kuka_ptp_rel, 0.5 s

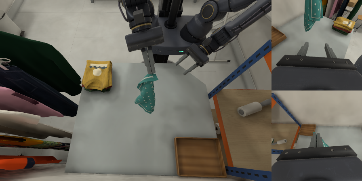R joints -24 6 -13 96 -10 31 -2, 562 -172 432, 75 26 -61, 23 -96 -13, 1. L joints 30 30 47 137 -27 -13 -29, 399 5 210, 45 -73 -51, -85 -53 0, 58. Torso joints 535. Base. Camera 817 -208 817, -42 -3 -91, -3 100 -2

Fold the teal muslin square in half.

R: PTP_REL {A1 7.31, A2 -3.02, A3 0.95, A4 0.33, A5 19.48, A6 6.63, A7 -27.00}
R: GRIP(0.0)
L: PTP_REL {A1 -10.19, A2 4.17, A3 -5.01, A4 -2.05, A5 3.78, A6 -5.25, A7 -2.22}
L: GRIP(54.7)
